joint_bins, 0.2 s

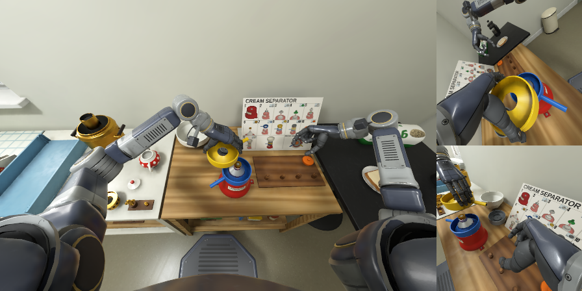R joints 69 59 -59 68 98 -93 -27, 471 -343 233, -30 49 -82, 86 52 0, 32, tips 15 14 124, 15 79 125, 6 44 74, -10 40 66, -21 39 60. L joints 25 65 -71 90 84 -76 -33, 446 -19 237, 0 -1 -100, 0 100 -1, 96, tips 15 23 117, 21 -117 117, 4 -116 120, -12 -111 119, -28 -109 99. Torso joints 598. Base. Head 0 52. Camera 109 -1 712, 61 0 -79, 0 -100 0

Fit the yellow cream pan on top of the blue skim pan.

128 128 128 128 128 128 128 85 128 128 128 128 128 128 128 128 128 128 128 128 128 128 128 112 133 132 108 149 114 85 255 128 128 128 128 128 128 128 128 128 128 128 128 128 128 128 128 128 128 128 128 128
